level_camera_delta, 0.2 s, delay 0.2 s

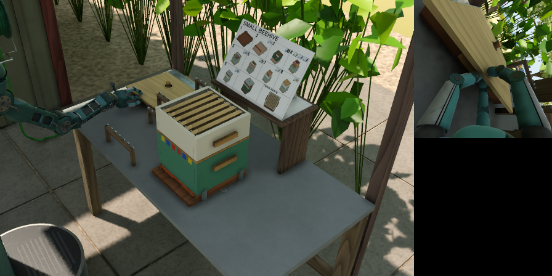R -331 1308 2055, 77 26 59, 63 -48 -61, 2, tips 0 -5 152, 15 9 151, -5 3 151. Base. Camera 1360, 1 61 80, 100 -1 0

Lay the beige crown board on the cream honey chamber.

R507442505512500485527t500527479i466480473m532482470
